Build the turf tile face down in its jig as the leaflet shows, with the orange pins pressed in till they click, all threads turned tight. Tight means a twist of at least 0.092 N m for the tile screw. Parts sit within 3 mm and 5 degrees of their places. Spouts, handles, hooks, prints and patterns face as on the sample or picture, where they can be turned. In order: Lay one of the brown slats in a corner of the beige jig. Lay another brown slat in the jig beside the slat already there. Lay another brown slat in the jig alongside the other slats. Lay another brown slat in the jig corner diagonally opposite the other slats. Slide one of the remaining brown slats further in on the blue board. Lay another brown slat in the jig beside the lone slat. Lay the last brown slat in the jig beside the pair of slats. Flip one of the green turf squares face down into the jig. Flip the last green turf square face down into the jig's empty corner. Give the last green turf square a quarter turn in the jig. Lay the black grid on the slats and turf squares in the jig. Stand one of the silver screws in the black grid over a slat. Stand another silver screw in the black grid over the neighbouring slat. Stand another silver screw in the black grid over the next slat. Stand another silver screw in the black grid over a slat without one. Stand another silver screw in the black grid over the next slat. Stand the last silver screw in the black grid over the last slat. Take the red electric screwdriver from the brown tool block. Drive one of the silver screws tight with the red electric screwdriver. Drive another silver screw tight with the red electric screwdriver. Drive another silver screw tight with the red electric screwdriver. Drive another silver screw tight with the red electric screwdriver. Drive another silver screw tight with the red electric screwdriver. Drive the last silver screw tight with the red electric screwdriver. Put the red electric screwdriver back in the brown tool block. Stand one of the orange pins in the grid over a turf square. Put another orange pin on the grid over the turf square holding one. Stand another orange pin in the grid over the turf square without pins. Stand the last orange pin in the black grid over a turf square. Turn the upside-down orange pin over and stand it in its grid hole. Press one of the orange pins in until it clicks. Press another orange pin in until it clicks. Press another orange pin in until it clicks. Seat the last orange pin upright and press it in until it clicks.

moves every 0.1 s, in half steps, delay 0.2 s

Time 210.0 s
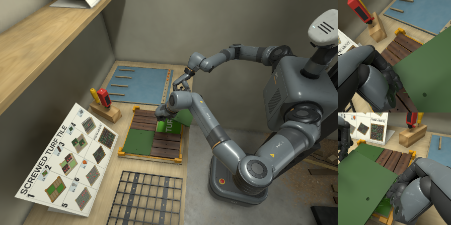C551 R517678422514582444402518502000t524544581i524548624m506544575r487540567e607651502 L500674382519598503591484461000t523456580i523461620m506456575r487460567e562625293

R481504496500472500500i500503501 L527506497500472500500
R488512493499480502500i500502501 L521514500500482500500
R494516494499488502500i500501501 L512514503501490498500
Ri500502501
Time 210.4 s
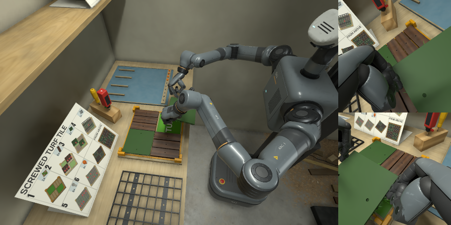C551 R513678422526581448404518479000t524544581i523546623m506544575r487540567e601649498 L506675381517598507597484483000t523456580i523461620m506456575r487460567e564625291

Ri500499500 L502500504
Li500502499
hold
Ri500502500
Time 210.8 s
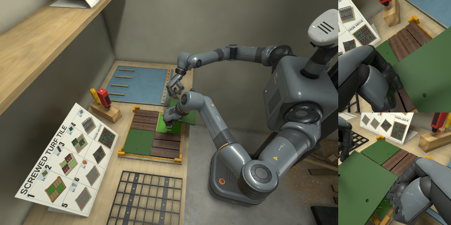C551 R512680422529581449405517474000t523544581i523543622m506544575r487540567e600650497 L507677380518598508598483487000t523456580i523461620m506456575r487460567e564626290

Ri500503500
Ri500502500
Ri500502501 Li500501500
Ri500500501 Li500496503
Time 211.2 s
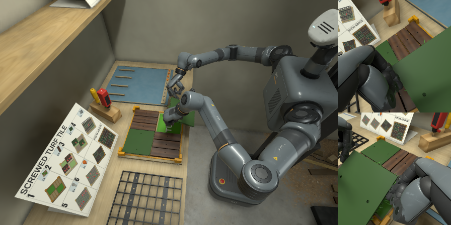C551 R512680422529581449405517474000t523544581i523543621m506544575r487540567e600650497 L507677380518598508598483487000t523456580i523461620m506456575r487460567e564626290

L500500500i501493504
hold
Ri500501500 Li500497501
Ri500501500
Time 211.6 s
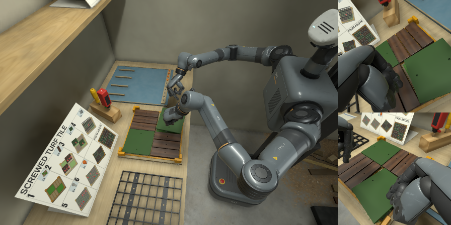C551 R512680422529581449405517474000t524544581i523546623m506544575r487540567e600650497 L507677381518598508598483487000t523456580i523456623m506456575r487460567e564626290

Ri500501500
Ri500499500
R500502500
R502508501503506499500i500499500 L500506500502500501500
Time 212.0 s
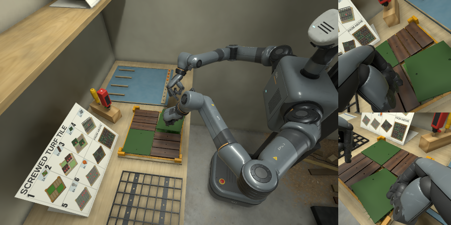C551 R512680422529581449405517474000t524544581i523546623m506544575r487540567e600650497 L507677381518598508598483487000t523456580i524453624m506456575r487460567e564626290

R503516502506512501500i500501500 L499516497503500502500
R507526504511520502500 L499524495506500501500
R509532505515526502500 L499532495508500502500
R509536505517528503500e516506509 L497540494511500502500
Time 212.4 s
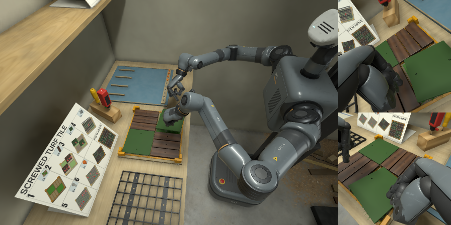C551 R513682422526582450404517478000t523544581i524547624m506544575r487540567e601650497 L507679381517598509598484487000t523456580i524453624m506456575r487460567e565627290

R509538505514530504500i500501500e513508505 L498548492512502503500
R509538505514530504500 L496550491514502504500
R510538503517530503500 L496548491514502504500
R510538503517530503500 L497542494511500502500
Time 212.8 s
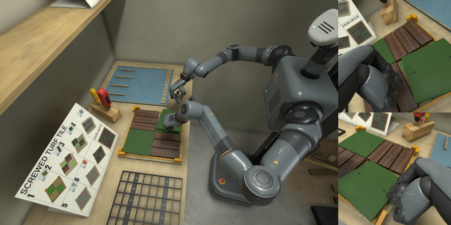C551 R514690423515588455401517501000t523544581i523547624m506544575r487540567e604652499 L506687380516597516598486485000t523456580i524453624m506456575r487460567e568630287

R508536502515528502500 L499536495509500501500
R505530503512522503500 L499528497508500502500
R503520502508516502500 L498520496
R503510499504508500500 L499510497502500501500
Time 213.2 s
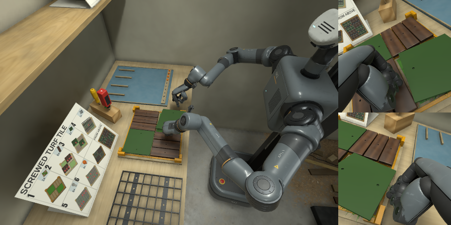C551 R516698424504593464404514524000t523544581i523547624m506544575r487540567e605656497 L506697379515596525598489483000t523456580i523453624m506456575r487460567e571634285

hold
hold
hold
hold
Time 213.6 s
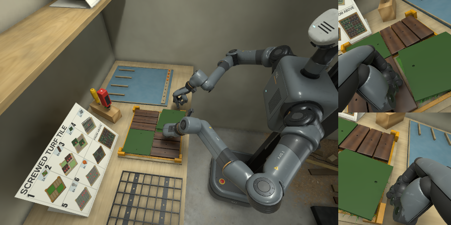C551 R516701424501595467406512531000t523544581i523547624m506544575r487540567e605658496 L505699378514595527598490483000t523456580i523453624m506456575r487460567e572636284

hold
L502498501
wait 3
R500504500 L502506501
R500510500 L502512501
R500516500 L501518503501500498500
R501518498 L501518503
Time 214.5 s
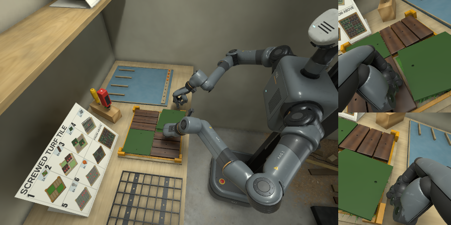C551 R516701424501595467406512531000t523544581i523547624m506544575r487540567e605658496 L506700378514595527598490483000t523456580i524453624m506456575r487460567e572636284

R501516498499502502500 L501516503
R499512497 L501512503
R499506495 L501508505
R498502492 L502502508
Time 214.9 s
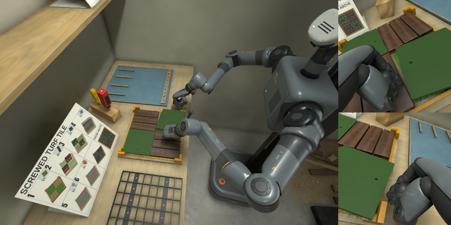C551 R516705424500594467406511532000t523544581i523547624m506544575r487540567e606660495 L506703379515595527598490483000t523456580i523453624m506456575r487460567e571638285

R498500492 L502500508
R498500492 L502498508
R499500495 L503498506
R499500495 L503498506502502501500e496496502
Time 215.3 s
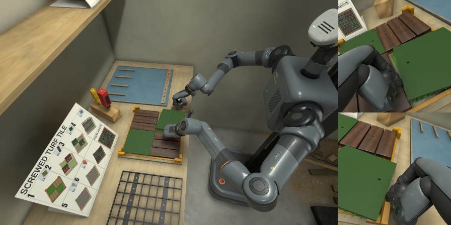C551 R516705423500594467406511532000t523544581i523547624m506544575r487540567e605661494 L506704380515595527598490483000t523456580i523453624m506456575r487460567e571639286

Le496494502
hold
L501500505
Ri500502501
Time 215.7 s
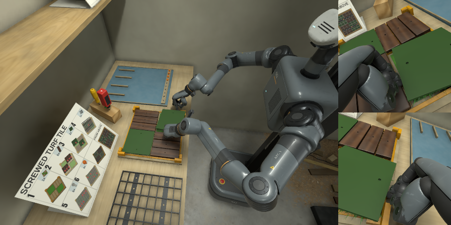C551 R515705422500595468406511532000t523543581i523547624m506544575r487540567e605661494 L507704381515595527598490482000t523456580i523453624m506456575r487460567e571639286

L503498506i500499500
R502496492498496499500 L504494505500500500500
R500494493498494499500i500500499 L504490505500496500500
R488494493497488498500 L507490504498490496500i500498501
